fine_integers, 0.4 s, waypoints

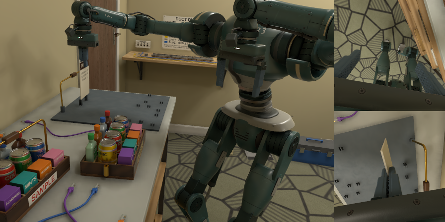R 449 -502 1042, -1 -1 -100, 69 -73 0, 2. L 321 145 1092, 0 0 -100, 0 -100 0, 110. Base. Camera 999 599 1304, -64 -69 -35, -75 66 6
44945,-50250,104151,29178,11574,-114,195,32119,14502,109224,31408,22,-13,11000,0,0,0

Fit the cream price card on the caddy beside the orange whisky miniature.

49733,-39309,104118,29137,11705,-116,213,32126,14518,109221,31401,21,-12,11000,-9,-9,0
